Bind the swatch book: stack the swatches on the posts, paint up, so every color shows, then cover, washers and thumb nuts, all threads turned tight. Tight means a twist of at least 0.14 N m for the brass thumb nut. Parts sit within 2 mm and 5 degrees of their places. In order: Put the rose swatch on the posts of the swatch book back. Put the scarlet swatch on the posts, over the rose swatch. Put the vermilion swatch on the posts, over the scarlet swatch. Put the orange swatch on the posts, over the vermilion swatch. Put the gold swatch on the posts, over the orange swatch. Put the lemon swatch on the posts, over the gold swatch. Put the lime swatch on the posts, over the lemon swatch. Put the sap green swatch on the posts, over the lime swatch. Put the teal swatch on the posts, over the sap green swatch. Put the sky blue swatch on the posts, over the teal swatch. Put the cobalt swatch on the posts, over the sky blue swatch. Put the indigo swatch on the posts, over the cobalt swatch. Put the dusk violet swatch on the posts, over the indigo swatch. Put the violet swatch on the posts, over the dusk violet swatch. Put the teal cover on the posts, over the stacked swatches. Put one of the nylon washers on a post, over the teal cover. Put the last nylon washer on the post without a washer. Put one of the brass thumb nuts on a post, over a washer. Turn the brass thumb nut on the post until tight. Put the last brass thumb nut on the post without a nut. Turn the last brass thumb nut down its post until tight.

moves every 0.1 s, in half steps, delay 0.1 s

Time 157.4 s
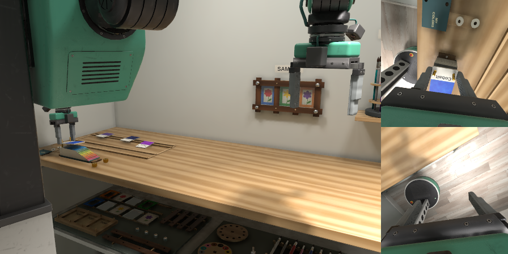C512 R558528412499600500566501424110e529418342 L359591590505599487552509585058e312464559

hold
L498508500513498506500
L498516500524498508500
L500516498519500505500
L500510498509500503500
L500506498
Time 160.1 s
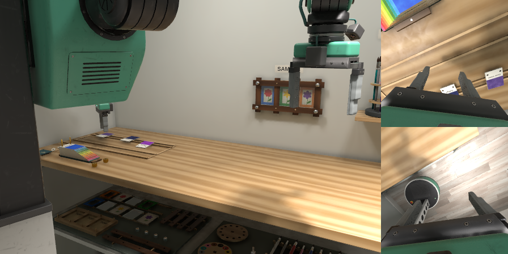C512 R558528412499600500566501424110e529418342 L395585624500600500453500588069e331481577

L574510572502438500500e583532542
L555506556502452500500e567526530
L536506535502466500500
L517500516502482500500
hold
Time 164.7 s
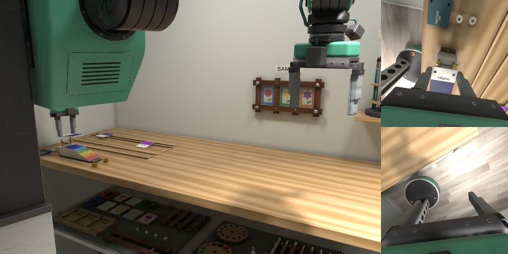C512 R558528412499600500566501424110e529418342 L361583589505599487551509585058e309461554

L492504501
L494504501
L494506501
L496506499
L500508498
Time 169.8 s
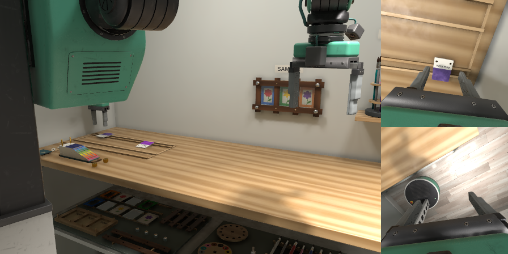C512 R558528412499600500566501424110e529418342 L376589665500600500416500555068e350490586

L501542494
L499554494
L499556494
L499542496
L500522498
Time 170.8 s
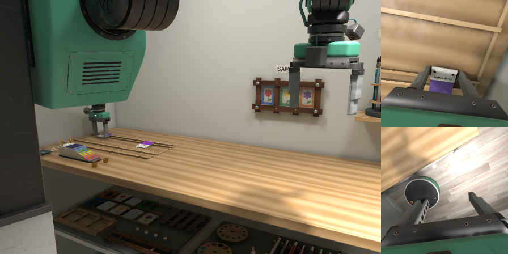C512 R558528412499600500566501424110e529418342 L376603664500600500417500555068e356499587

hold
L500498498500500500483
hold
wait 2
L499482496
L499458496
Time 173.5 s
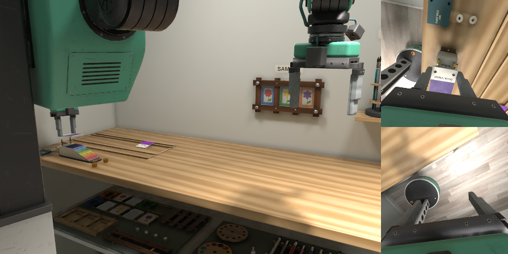C512 R558528412499600500566501424110e529418342 L361582588505599487552509585058e308461554

L496502501500498500500
L492506503500498498500
L492506503e498508498
L492504503
L492502501
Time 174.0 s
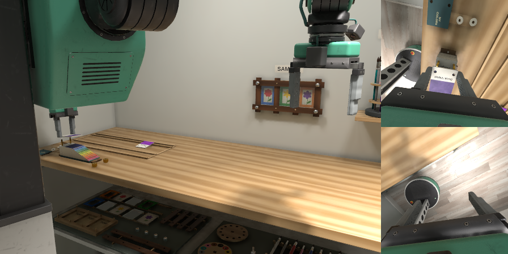C512 R558528412499600500566501424110e529418342 L360583589506599487551509586058e308462554

L494504501
L498506500
L500508498
L500508498
L500508498
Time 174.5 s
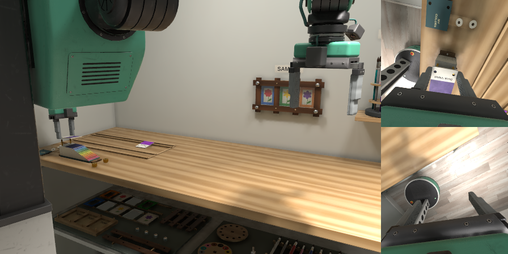C512 R558528412499600500566501424110e529418342 L359585590506599487551509586058e309463554

L500510498
L498510498
L498510498
L498508500
L498508500
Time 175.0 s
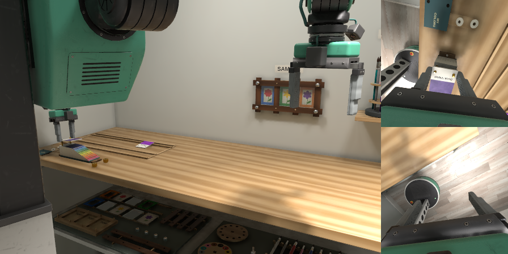C512 R558528412499600500566501424110e529418342 L359588590506599487551509586058e310464556

L498510500
L498512500
L498508500
L496504501
hold
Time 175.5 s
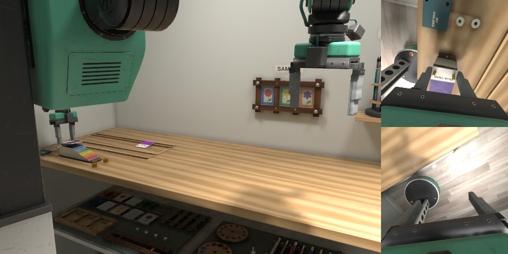C512 R558528412499600500566501424110e529418342 L359591590506599487551509585058e311465558

hold
L496504501507498505500
L498508500515498506500
L498508498517500507500
L498506498515500506500
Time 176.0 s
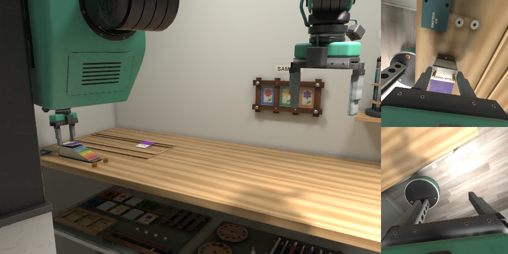C512 R559528412499600500566501424110e529418342 L359592590503600494550504586058e311465558

L500504498510500502500
hold
hold
hold
L498498498
hold
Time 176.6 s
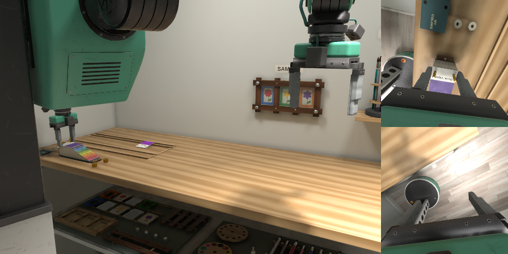C512 R558528412499600500566501424110e529418342 L359593590501600500550500586058e311464558

hold
hold
L500500500500500500510
hold
L500498498
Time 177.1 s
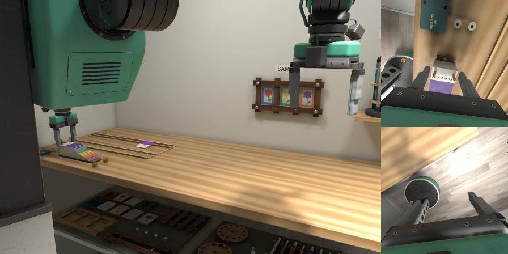C512 R558528412499600500566501424110e529418342 L359593590501600500551500586068e311464558

hold
L500488498
L500466498
L512446502500492500500
L543442514500474500500
L575456527500458500500
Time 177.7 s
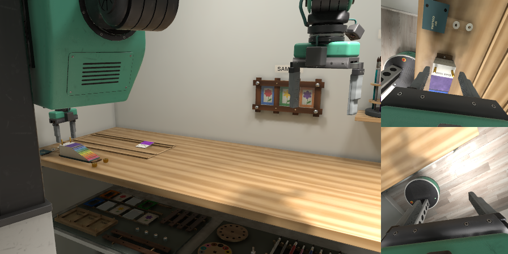C512 R558528412499600500566501424110e529418342 L360586590501600500548500587068e309462555

L599486537498444500500
L612510541498434500500
L618516544500432500500
L616514543500432500500
L614514541500430498500
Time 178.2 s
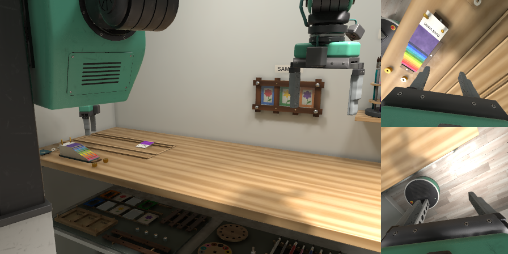C512 R559528412499600500566501424110e529418342 L387583600500600499498501600068e320472568

L614514541500430498500
L614514541500432500500e590548559
L614514541502434500500
L610514542502436500500
L597514536500442500500
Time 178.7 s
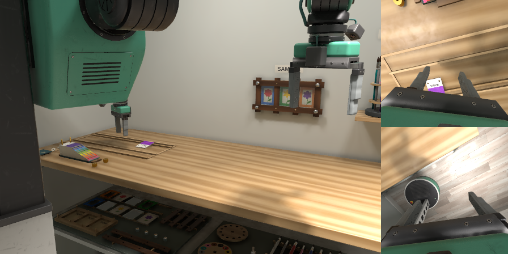C512 R558528412499600500566501424110e529418342 L418588611500600500438500578068e343486583

L573508527500456500500
L545502515502472500500
L519498505502486498500
L504498499
hold
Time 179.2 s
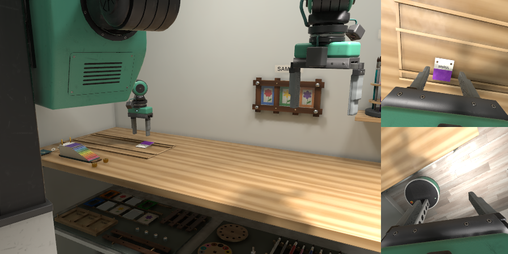C512 R559528412499600500566501424110e529418342 L436590618500600500414500552068e358493589

hold
L497520496508500497500
L497542494513500494500
L497554494513500492500
L499554496511500492500e510514500
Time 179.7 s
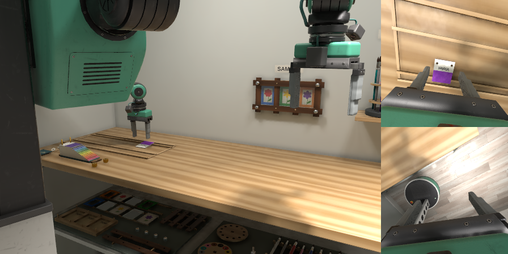C512 R559528412499600500566501424110e529418342 L436595617502600505414499551068e357495588

L500540498508500497500e514512502
L500522500
L500510498
hold
hold
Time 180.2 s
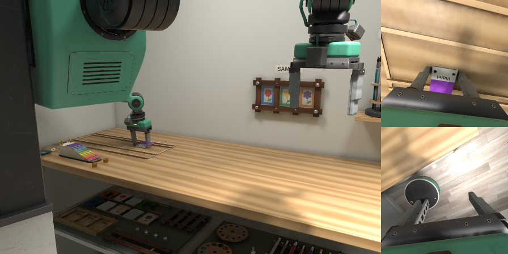C512 R559528412499600500566501424110e529418342 L436605617505599510414499551068e359498588

hold
hold
L498498500500500500483
hold
hold
L500498498
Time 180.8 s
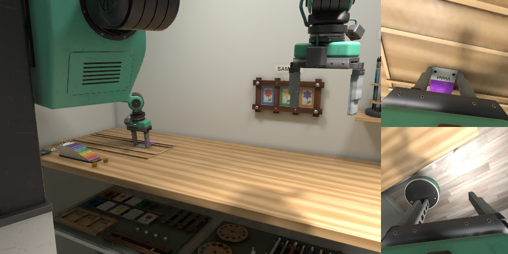C512 R558528412499600500566501424110e529418342 L436605617505599510414499551058e359498588

L500494498
L500470498
L495442497500502500490
L476418490498514500500
L452408479498528502500
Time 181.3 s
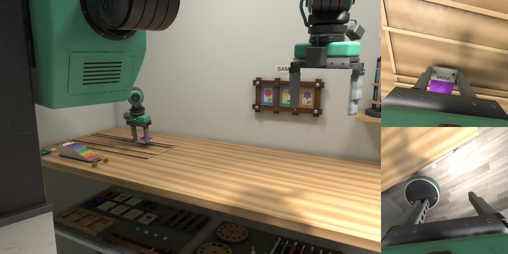C512 R559528412499600500566501424110e529418342 L435596617506599510415499553058e356495588

L420430466497548505500
L394462456495564505500
L381482452495572505500
L379488452494574503500
L381492452494576503500
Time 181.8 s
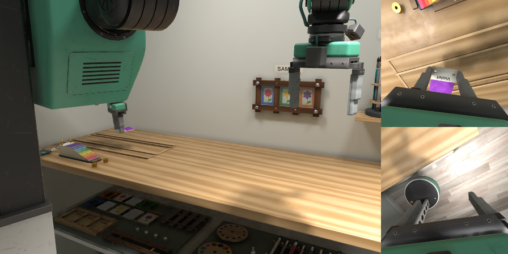C512 R558528412499600500566501424110e529418342 L410583607506600503454500589058e334482579

L381492450494576501500
L381490450494576499500e431454436
L381490452494574499500
L383490451495572497500
L392492454495568497500
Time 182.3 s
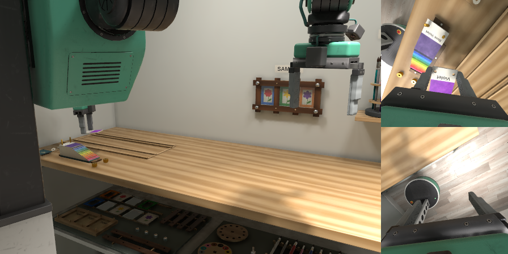C512 R558528412499600500566501424110e529418342 L377581595506600493522505597058e314469562

L418502466497550496500
L446514478498528498500
L472510488
hold
hold
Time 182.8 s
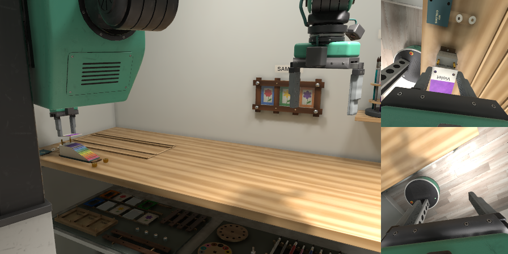C512 R558528412499600500566501424110e529418342 L361582588505599489551507585058e308461553

hold
L500500498
L496502501
L492504503502500502500
L493504505
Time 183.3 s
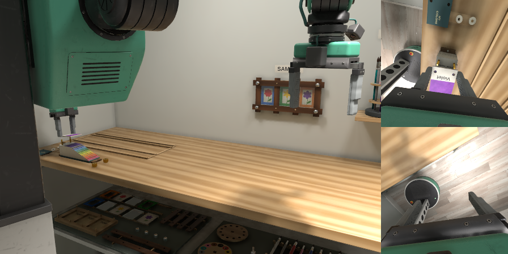C512 R558528412499600500566501424110e529418342 L361583589505599489551507586058e308461553

L492502503
L492504501
L494506501
L498506500
L498506498
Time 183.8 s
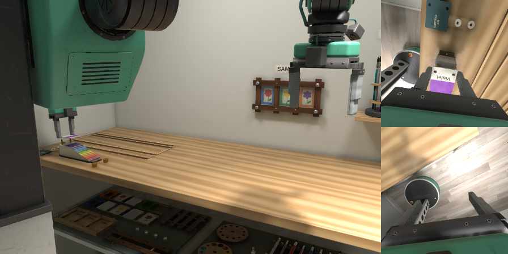C512 R558528412499600500566501424110e529418342 L359584590505599490551506586058e308461554

L498508498
L498508498
L500508498
L500510498
L498510500
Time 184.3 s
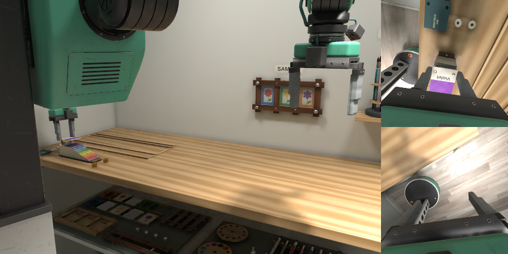C512 R558528412499600500566501424110e529418342 L359587590505599490551506586058e309462555

L498510500
L498508500
L498510500
L498510500
L498510500
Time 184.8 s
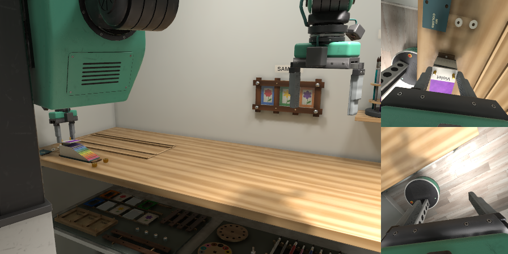C512 R558528412499600500566501424110e529418342 L359590590505599490552507585058e311464557

L498506500
hold
hold
hold
L498504500513500506500e495502495
L498506498522500513500
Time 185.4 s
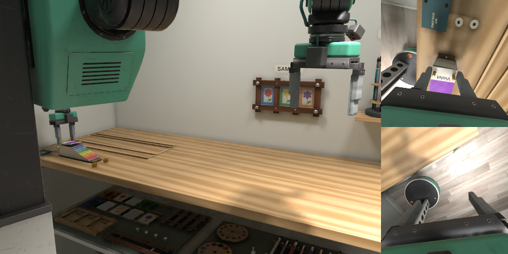C512 R558528412499600500566501424110e529418342 L359591590505599490552507585058e311464558

L500504498517500507500
L500500498
hold
hold
L500500498500500500511
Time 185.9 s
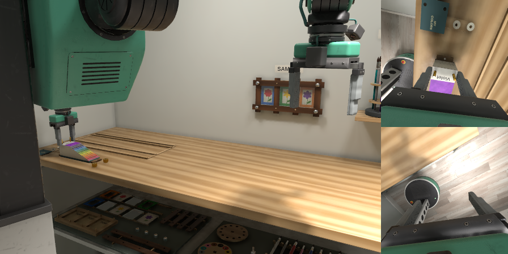C512 R558528412499600500566501424110e529418342 L359592590500600501551499586058e311464557

hold
hold
hold
L500484498
L500462498
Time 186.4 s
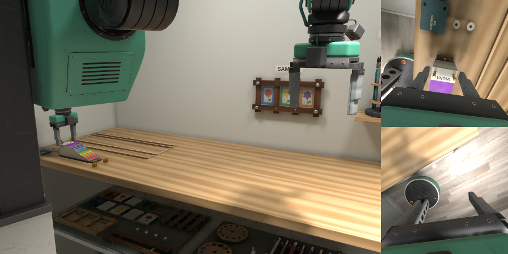C512 R558528412499600500566501424110e529418342 L359592590499600501551500586069e311464557

L480452501
L449454510
L420476516500502500500
L402506521e488490478
L394526524e492500487
